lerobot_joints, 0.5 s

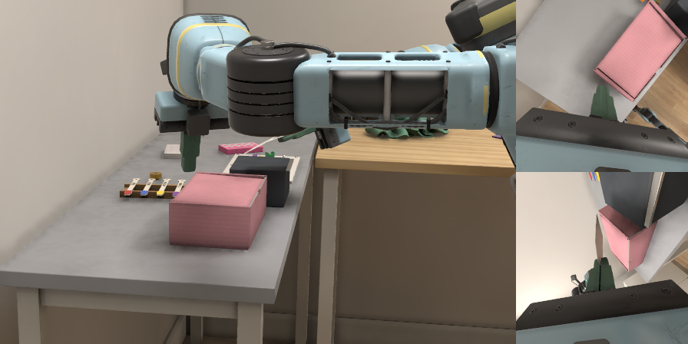R joints 87 88 -84 123 33 5 -33, 500 -298 931, 72 64 -27, -38 3 -92, 0. L joints 115 13 -84 76 -95 74 5, 599 -24 931, 17 -30 -94, -85 -53 2, 0. Torso joints 389. Base. Camera 182 1260 1250, 22 -95 -24, -97 -23 2
{"right_j1.pos": 87.1, "right_j2.pos": 87.7, "right_j3.pos": -83.6, "right_j4.pos": 122.9, "right_j5.pos": 32.9, "right_j6.pos": 5.3, "right_j7.pos": -32.9, "right_grip.pos": 0, "left_j1.pos": 115.3, "left_j2.pos": 12.9, "left_j3.pos": -84.2, "left_j4.pos": 76.0, "left_j5.pos": -94.6, "left_j6.pos": 74.3, "left_j7.pos": 5.1, "left_grip.pos": 0, "t1.pos": 388.7, "forward.pos": 0.0, "left.pos": 0.0, "turn_left.pos": 0.0}

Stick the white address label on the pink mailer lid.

{"right_j1.pos": 97.4, "right_j2.pos": 69.7, "right_j3.pos": -82.7, "right_j4.pos": 122.2, "right_j5.pos": 55.9, "right_j6.pos": -19.3, "right_j7.pos": -45.1, "right_grip.pos": 0, "left_j1.pos": 115.4, "left_j2.pos": -9.5, "left_j3.pos": -84.4, "left_j4.pos": 46.8, "left_j5.pos": -96.3, "left_j6.pos": 70.3, "left_j7.pos": 0.6, "left_grip.pos": 0, "t1.pos": 388.7, "forward.pos": 0.0, "left.pos": 0.0, "turn_left.pos": 0.0}
